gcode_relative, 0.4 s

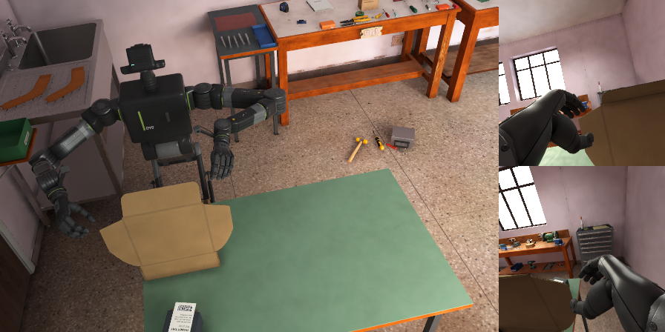R 644 -246 354, 32 70 -64, 95 -23 22, 44, tips 15 17 124, 21 76 125, 4 77 125, -12 77 122, -28 78 110. L 541 210 381, 71 -37 -60, -70 -23 -68, 44, tips 15 -17 124, 21 -76 125, 4 -76 125, -12 -77 122, -27 -79 109. Base. Camera 1712 236 1499, -73 7 -68, 17 98 -8

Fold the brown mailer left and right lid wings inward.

T1 G91 G1 X0.4 Y-0.1 Z-0.2 A0.0 B0.0 C0.0 S44.3
T2 G91 G1 X23.7 Y43.0 Z-13.2 A-7.4 B10.2 C-5.6 S44.5
